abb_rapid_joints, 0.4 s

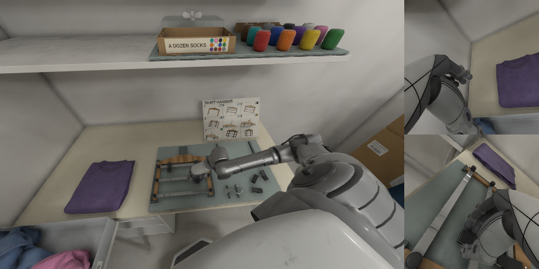R joints 23 59 -69 119 39 -34 4, 441 -183 802, 1 1 -100, 41 91 1, 27, tips 15 28 134, 26 71 136, 7 71 135, -11 46 61. L joints 1 77 13 136 65 -82 42, 496 450 1171, 0 0 -100, -100 0 0, 104, tips 9 10 133, 25 -112 135, 6 -113 135, -11 -113 131. Torso joints 833. Base. Head -29 46. Camera 125 -38 1534, 61 -33 -72, -48 -88 0
T_ROB_R: MoveAbsJ [23.4,58.8,-69.1,119.0,39.0,-34.0,4.3], vmax, fine, tool0;
T_ROB_R: g_MoveTo 27.0;
T_ROB_R: Set_thumb [14.9,28.0,133.8];
T_ROB_R: Set_index [26.1,71.0,135.5];
T_ROB_R: Set_middle [7.1,71.4,135.0];
T_ROB_R: Set_ring [-10.6,45.7,61.1];
T_ROB_L: MoveAbsJ [1.5,76.6,12.8,135.5,65.2,-82.1,42.0], vmax, fine, tool0;
T_ROB_L: g_MoveTo 103.7;
T_ROB_L: Set_thumb [8.8,9.9,133.1];
T_ROB_L: Set_index [24.9,-112.5,134.8];
T_ROB_L: Set_middle [6.5,-112.6,135.3];
T_ROB_L: Set_ring [-11.4,-113.3,131.3];
Set_torso [833.5];
Set_base [0.0,0.0,0.0];
Set_head [-28.6,45.7];

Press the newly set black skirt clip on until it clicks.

T_ROB_R: MoveAbsJ [28.5,57.7,-69.8,117.3,44.4,-35.5,3.6], vmax, fine, tool0;
T_ROB_R: g_MoveTo 27.6;
T_ROB_R: Set_thumb [14.9,29.1,133.8];
T_ROB_R: Set_index [26.1,72.4,135.6];
T_ROB_R: Set_middle [7.1,72.3,135.0];
T_ROB_R: Set_ring [-10.6,44.0,70.7];
Set_base [-0.1,0.0,0.0];
